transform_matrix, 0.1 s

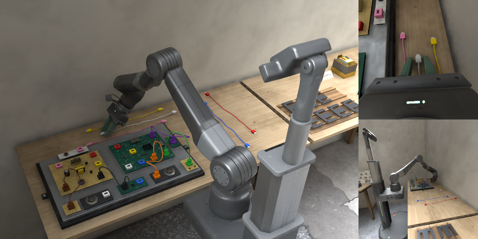R 689 230 17, 2 67 -74, 100 -2 0, 30. Base. Camera -741 671 1206, 69 -39 -61, -48 -88 2
matrix: 0.015 1.000 0.016 0.689 0.744 -0.022 0.667 0.230 0.668 0.002 -0.744 0.017; gripper: 0.030
base: 0.000 0.000 0.000

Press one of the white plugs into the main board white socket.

matrix: 0.015 1.000 0.016 0.689 0.745 -0.022 0.667 0.229 0.667 0.002 -0.745 0.017; gripper: 0.000
